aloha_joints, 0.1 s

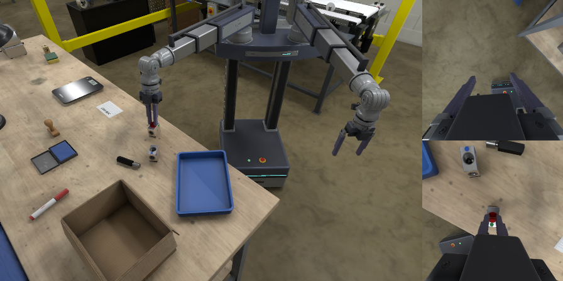R joints 38 126 120 4 -79 -19, 606 -582 970, 19 -6 -98, -33 -94 0, 15. L joints 0 155 187 0 -90 0, 793 170 965, 0 0 -100, 0 -100 0, 80. Torso joints 714. Camera 1444 -356 1663, -72 2 -69, 2 100 0
[0.000, 0.155, 0.187, -0.001, -1.571, 0.000, 1.00, 0.661, 0.126, 0.120, 0.068, -1.380, -0.330, 0.19, 0.714]

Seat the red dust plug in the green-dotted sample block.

[-0.001, 0.155, 0.188, -0.001, -1.572, 0.001, 1.00, 0.661, 0.127, 0.121, 0.068, -1.381, -0.330, 0.66, 0.713]
